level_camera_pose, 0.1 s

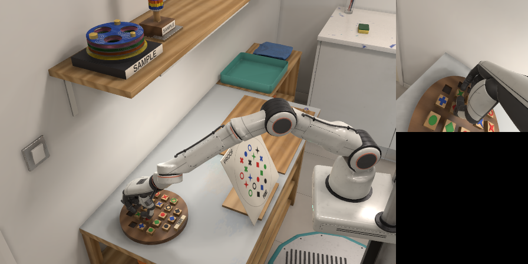R -255 1179 1042, -5 100 -3, -88 -3 48, 9, tips 24 42 155, 25 83 158, 9 62 97, -14 58 87, -30 57 78. Base. Camera 1971, -1 60 80, 100 2 0
R436795511495600497412497548009t500500500i500500500m500500500r500500500l500500500 B500500500

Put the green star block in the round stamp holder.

R436794511495600497412497548009t500499500l500500501
